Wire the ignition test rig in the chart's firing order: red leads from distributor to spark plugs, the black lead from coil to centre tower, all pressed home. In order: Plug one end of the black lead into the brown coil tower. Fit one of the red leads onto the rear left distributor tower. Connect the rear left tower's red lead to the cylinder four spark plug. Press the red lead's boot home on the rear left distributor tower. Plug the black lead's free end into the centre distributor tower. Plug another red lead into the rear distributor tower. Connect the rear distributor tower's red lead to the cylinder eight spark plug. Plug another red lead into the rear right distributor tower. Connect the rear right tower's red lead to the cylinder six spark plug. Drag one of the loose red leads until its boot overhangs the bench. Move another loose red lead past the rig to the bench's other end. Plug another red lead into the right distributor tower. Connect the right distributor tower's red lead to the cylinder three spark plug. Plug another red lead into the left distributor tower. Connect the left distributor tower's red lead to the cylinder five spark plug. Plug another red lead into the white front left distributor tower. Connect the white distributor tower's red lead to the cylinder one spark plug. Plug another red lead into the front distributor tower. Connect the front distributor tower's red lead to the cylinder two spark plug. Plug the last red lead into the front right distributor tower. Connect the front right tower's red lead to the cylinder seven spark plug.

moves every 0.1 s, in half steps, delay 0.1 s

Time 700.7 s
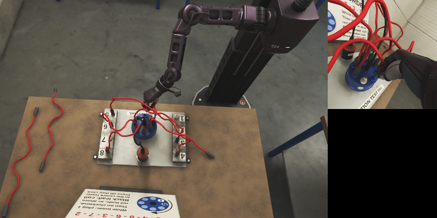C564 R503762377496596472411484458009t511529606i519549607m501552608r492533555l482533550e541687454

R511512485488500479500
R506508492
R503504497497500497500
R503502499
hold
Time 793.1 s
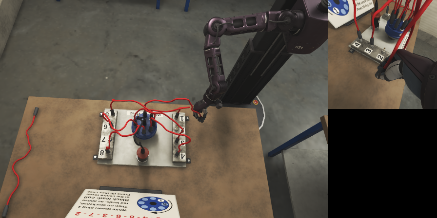C564 R568775372527589465404527495010t509529606i518550607m503552609r492533555l482533550e572700450

R459478455500486535500
R442488463501488531500
R426496473501490527500
R412506491501494518500
R409514507
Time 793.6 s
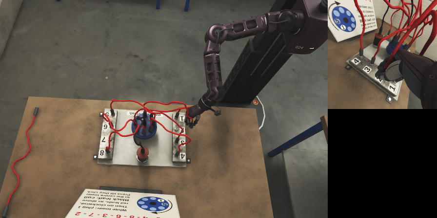C564 R550772362506594467401501484010t509529606i518550607m503552609r492533555l482533550e573704444

R431528521
R456536524
R481530518
R494516508e502500496
R500508504
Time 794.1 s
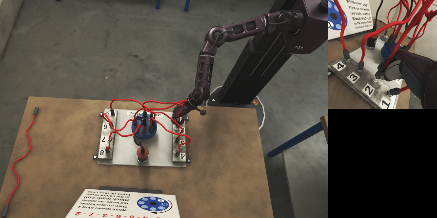C564 R539779366506594467401500484010t509529606i518550607m503552609r492533555l482533550e574706443

R501504503
hold
R502500501
hold
hold
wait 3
